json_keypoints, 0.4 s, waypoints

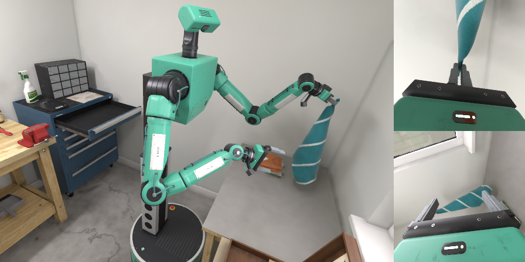R 560 -70 1206, 86 47 -22, -25 0 -97, 110. L 765 302 1436, 80 42 -43, -45 89 5, 7. Base. Camera 496 -946 1740, -31 83 -47, 91 40 10
{"right": {"points": [457.5, -125.7, 1232.9, 576.7, -70.0, 1269.3, 544.0, -69.7, 1143.5]}, "left": {"points": [669.4, 250.6, 1487.9, 758.7, 313.9, 1436.7, 771.0, 289.4, 1435.2]}, "base": [0.0, 0.0, 0.000]}

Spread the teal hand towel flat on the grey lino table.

{"right": {"points": [457.6, -125.6, 1232.9, 576.8, -69.9, 1269.3, 544.1, -69.5, 1143.4]}, "left": {"points": [677.0, 234.9, 1459.5, 748.4, 323.3, 1418.9, 766.3, 304.4, 1417.4]}, "base": [0.1, 0.1, 0.000]}
